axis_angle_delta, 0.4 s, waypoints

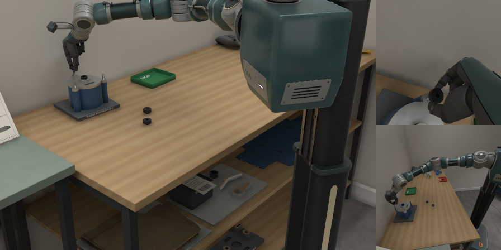R 476 -702 137, 0 0 -100, 32 -95 0, 11, tips 14 29 124, 15 66 125, 6 45 62, -10 43 56, -22 42 50. Base. Camera 514 959 731, -23 -86 -45, -97 26 1

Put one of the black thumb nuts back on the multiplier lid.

position: 0.0 0.0 -0.9; gripper: 0.0; thumb: 0.1 1.4 -0.4; index: 0.2 -1.4 -0.4; middle: 0.0 0.0 0.0; ring: 0.0 0.0 0.0; little: 0.1 0.0 0.0
base: 0.0 0.0 0.0
